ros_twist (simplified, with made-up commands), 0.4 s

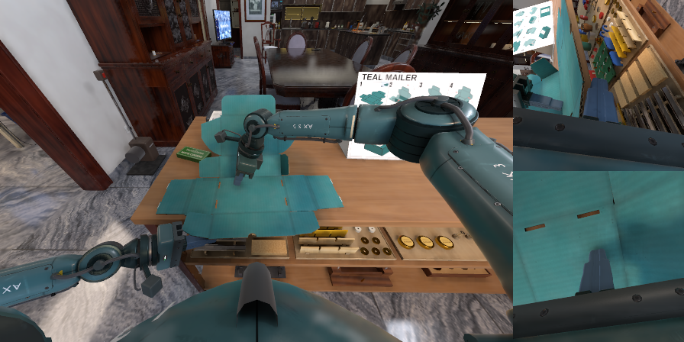R 497 61 837, 0 33 -95, 100 4 1, 0. L 325 117 804, 40 -84 -37, -15 34 -93, 0. Base. Head 0 42. Camera 112 0 1225, 75 0 -67, 0 -100 0

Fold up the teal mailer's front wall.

right_twist: {linear: {x: 0.000, y: 0.000, z: 0.000}, angular: {x: 0.00, y: 0.00, z: 0.00}}
right_gripper: {position: 0.000}
left_twist: {linear: {x: 0.005, y: -0.001, z: 0.095}, angular: {x: 0.11, y: 0.05, z: -0.32}}
left_gripper: {position: 0.001}
cmd_vel: {linear: {x: 0.000, y: 0.000}, angular: {z: 0.000}}
head: {pan: 0.00, tilt: 0.00}
